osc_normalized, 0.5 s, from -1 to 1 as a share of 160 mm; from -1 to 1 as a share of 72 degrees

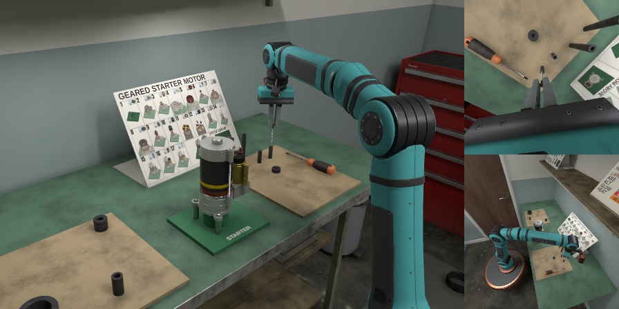R 657 -401 145, 0 0 -100, 75 66 0, 8. Base. Camera 8 739 654, 52 -73 -44, -80 -59 4

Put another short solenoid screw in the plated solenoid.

[-0.441, 0.524, 0.205, -0.003, -0.004, 0.032, 1.00, 0.000, 0.000, 0.000]
